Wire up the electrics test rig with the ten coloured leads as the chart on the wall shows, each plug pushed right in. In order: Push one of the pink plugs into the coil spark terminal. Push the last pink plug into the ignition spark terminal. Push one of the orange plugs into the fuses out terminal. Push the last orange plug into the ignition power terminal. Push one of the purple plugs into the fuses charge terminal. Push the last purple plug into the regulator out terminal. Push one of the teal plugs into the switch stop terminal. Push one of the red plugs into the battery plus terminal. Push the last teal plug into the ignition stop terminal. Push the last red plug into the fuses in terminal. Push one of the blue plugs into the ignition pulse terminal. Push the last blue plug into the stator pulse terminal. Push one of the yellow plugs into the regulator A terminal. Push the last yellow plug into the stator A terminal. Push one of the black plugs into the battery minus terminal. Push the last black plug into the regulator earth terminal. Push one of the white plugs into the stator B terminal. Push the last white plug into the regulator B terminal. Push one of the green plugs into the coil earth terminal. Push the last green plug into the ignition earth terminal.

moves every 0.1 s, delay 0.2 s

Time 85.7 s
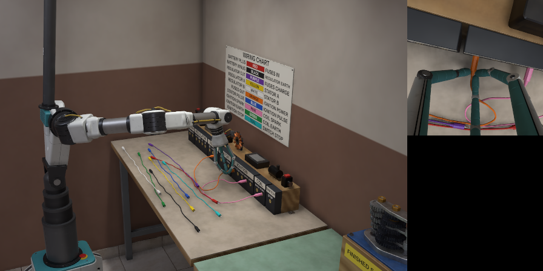C520 R527731769524597499511496401008t500483697i507504700m494504700e446646708

Rt500493502m499500500
Rt500496502
Rt500498502
Rt500499501
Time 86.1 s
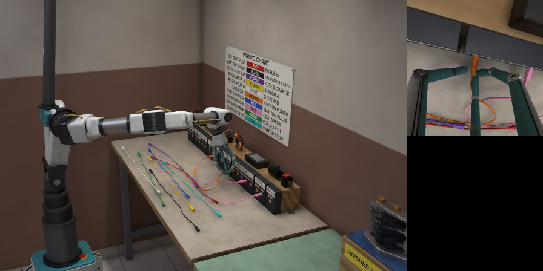C520 R527731769524597499511496401015t500475698i507504700m494505700e446646708

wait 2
R491486498500502499500
R483475495500505498500
R470466492500516496500
R459467490500527494500
R453477492500537494500
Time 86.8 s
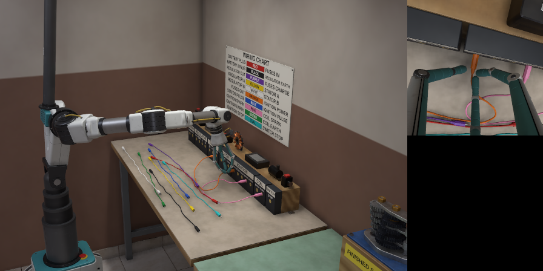C520 R525728769525597498509496400015t500474699i507504700m493505700e445644706

R452488495500542495500
R453497498500544496500
R455503499500545497500
R455506500499545497500e502493515
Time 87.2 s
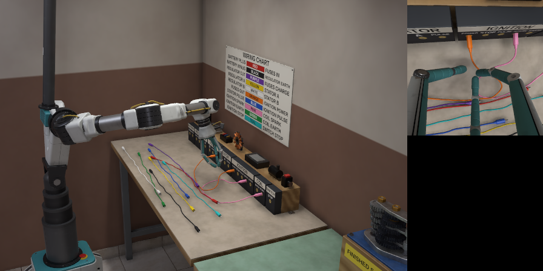C520 R512720766529595490475497403016t500474699i507504700m493505700e442637700

R456508500499546497500e503495518
R457511501499545498500e504498519
R459515501499543498500
R466514501499537498500
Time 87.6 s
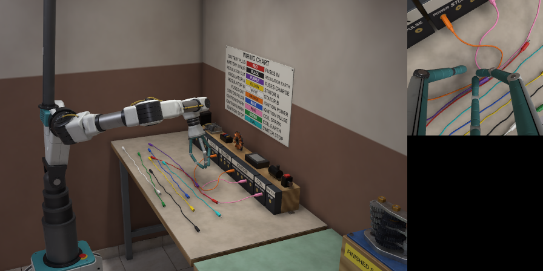C520 R498721764524594476432499427016t500474699i507504700m493505700e442634703

R473513500499529499500
R483508500499519499500
hold
hold
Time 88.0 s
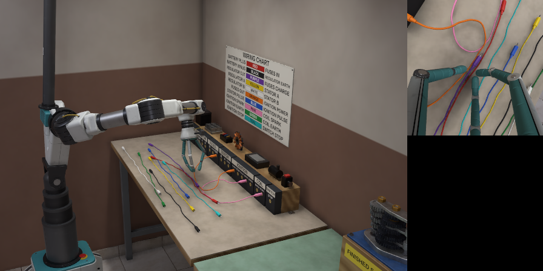C520 R486726764514593467407500462016t500474699i507504700m493505700e443634708

hold
hold
hold
hold
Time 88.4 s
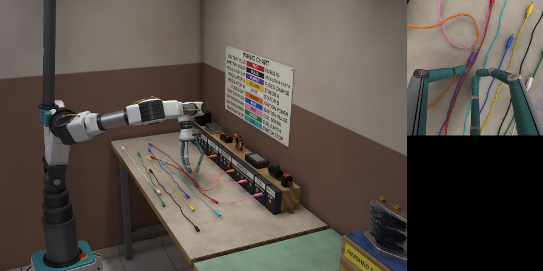C520 R484728764511593465404500470016t500474699i507504700m493505700e444635709

R503508493500499500500
R507518486
R510529480
R511533480501499500500
R507531485
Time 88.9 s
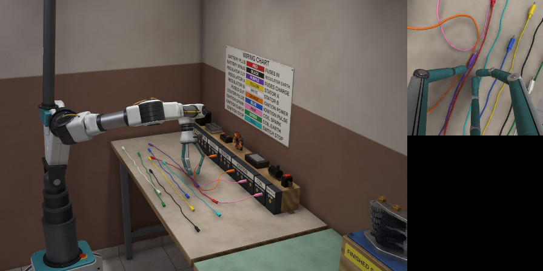C520 R485731761511593466405500470016t500474699i507504700m493505700e444636708

R503524492
R500515497
R499507500
Rm498500501
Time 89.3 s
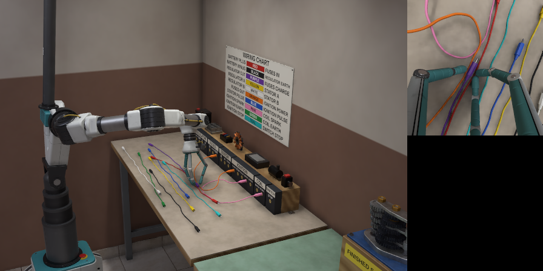C520 R488741757511594466405500469015t500474699i507504700m493504699e445642705

Rm495501502
Rt500499500m493501503
Rm492500503
Rt500505500i495497499m501498501
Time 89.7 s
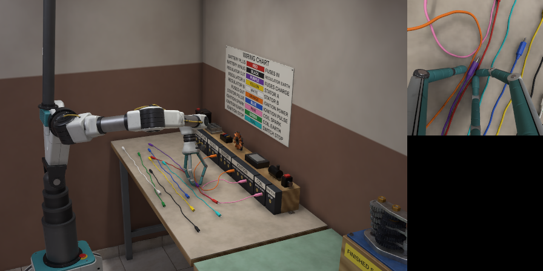C520 R488741757511594467405500469014t500474699i507504700m495504698e445642705

Rt500505500i495497500
Rt500505500i495497500m502498501
Rt500505500i494497499m502498501
Rt500505500i493497499
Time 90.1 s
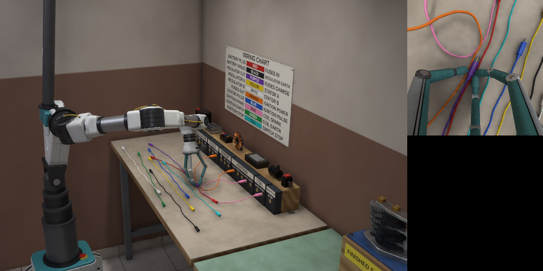C520 R488741757511594467405500469010t500477699i506503700m496503699e445642705

Rt500501500i496499499m503497501
Rt500507498i489494495m507495497
Rt500517494i476487488m519488491
R500497498t500526490i465481480m529482483
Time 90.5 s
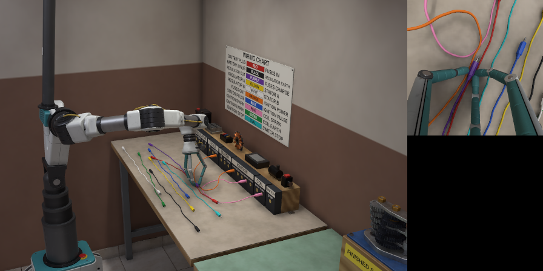C520 R488741757511594467405500469008t500479700i506502701m497503700e445642705

R499486499t500527490i464480479m530481482
R499481500e498490500
R498482501t500522492i468483482m526483485e498491500
Rt500517495i473486486m521486489
